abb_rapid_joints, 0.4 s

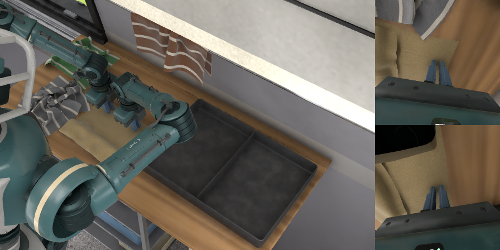R joints 94 11 -114 87 89 -65 -13, 475 -11 15, 10 1 -99, 99 -1 10, 9. L joints 99 25 -121 96 89 -60 -20, 478 109 15, 11 0 -99, 99 -1 11, 9. Torso joints 380. Base. Camera -255 -763 1290, 51 38 -78, 60 -80 0
T_ROB_R: MoveAbsJ [94.0,11.3,-114.4,87.0,89.4,-64.9,-12.9], vmax, fine, tool0;
T_ROB_R: g_MoveTo 8.9;
T_ROB_L: MoveAbsJ [98.8,25.5,-121.0,96.3,89.2,-60.1,-20.1], vmax, fine, tool0;
T_ROB_L: g_MoveTo 8.9;
Set_torso [379.9];
Set_base [0.0,0.0,0.0];

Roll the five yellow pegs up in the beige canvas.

T_ROB_R: MoveAbsJ [93.2,10.7,-113.9,83.6,90.0,-65.1,-15.7], vmax, fine, tool0;
T_ROB_R: g_MoveTo 9.4;
T_ROB_L: MoveAbsJ [98.0,24.7,-120.3,92.9,90.1,-60.5,-22.7], vmax, fine, tool0;
T_ROB_L: g_MoveTo 9.4;
Set_base [-0.1,-0.1,0.0];
